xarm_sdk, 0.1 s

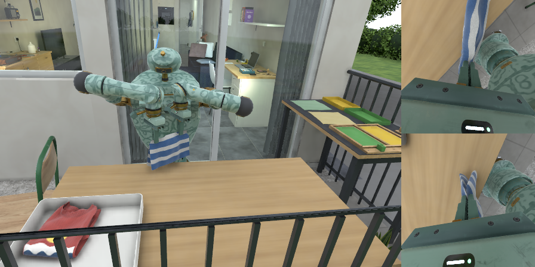R 452 -26 951, -1 2 -100, -83 -56 -1, 3. L 366 83 950, 2 -1 -100, -82 -57 -1, 2. Base. Camera 1445 94 1461, -90 7 -43, 6 100 4
right.set_servo_cartesian([452.0, -26.1, 950.7, -179.7, 1.2, -55.9])
right.set_gripper_position(25)
left.set_servo_cartesian([366.4, 83.1, 950.5, -179.4, -1.0, -55.6])
left.set_gripper_position(18)
base.move(0.0, 0.0, 0.0)

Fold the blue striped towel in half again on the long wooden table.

right.set_servo_cartesian([427.9, -37.8, 950.2, -183.2, 1.2, -63.9])
right.set_gripper_position(0)
left.set_servo_cartesian([359.1, 81.2, 948.9, -182.7, -0.6, -63.8])
left.set_gripper_position(0)
base.move(0.0, -0.3, 0.0)
